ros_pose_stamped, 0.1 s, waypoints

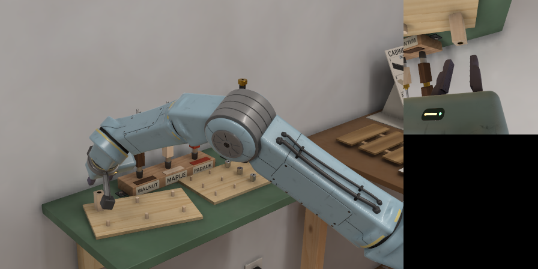R 774 231 971, 66 -9 -75, 13 99 0, 33. Base. Camera -317 831 1598, 70 -60 -39, -64 -77 1
pose: {position: {x: 0.7744, y: 0.2311, z: 0.9709}, orientation: {x: 0.062, y: 0.933, z: -0.023, w: 0.353}}
gripper: {position: 0.0331}
base: {forward: 0.0000, left: 0.0000, turn_left: 0.000}

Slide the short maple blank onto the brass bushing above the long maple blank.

pose: {position: {x: 0.7745, y: 0.2302, z: 0.9314}, orientation: {x: 0.069, y: 0.933, z: -0.026, w: 0.352}}
